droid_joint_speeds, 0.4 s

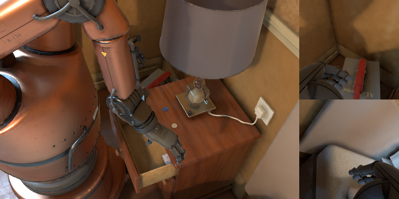R joints -42 67 -19 120 37 -32 -4, 429 27 821, 0 0 -100, 100 0 0, 81, tips 13 -10 103, 18 89 104, 3 90 105, -11 90 102. L joints 98 79 9 90 -31 -37 56, 123 549 585, 65 -11 -75, 30 -87 39, 58, tips 12 -5 105, 17 -75 106, 4 -75 105, -10 -76 102. Torso joints 158. Camera 552 -374 1550, -25 58 -77, 92 40 0

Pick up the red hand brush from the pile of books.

[0.00, 0.00, 0.00, 0.00, 0.00, 0.00, 0.00, 0.00, 0.000, 0.000, 0.000, 0.000, 0.000, 0.000, 0.000, 0.000, 0.000, 0.000, 0.000, 0.000, 0.14, 0.33, 0.25, -0.12, 0.50, -0.34, 0.27, 0.46, 0.000, -0.012, 0.000, 0.000, 0.009, 0.003, 0.000, 0.005, 0.000, 0.000, 0.007, 0.000, 0.000]
